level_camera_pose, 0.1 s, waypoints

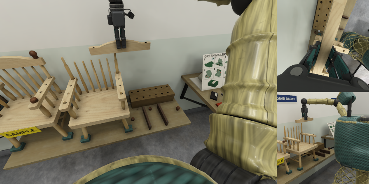R -97 203 610, 0 100 0, 24 0 -97, 25. Base. Head -24 43. Camera 779, 0 68 73, 100 0 0
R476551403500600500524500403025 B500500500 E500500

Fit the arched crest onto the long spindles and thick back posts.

R453541403500600500525500403001
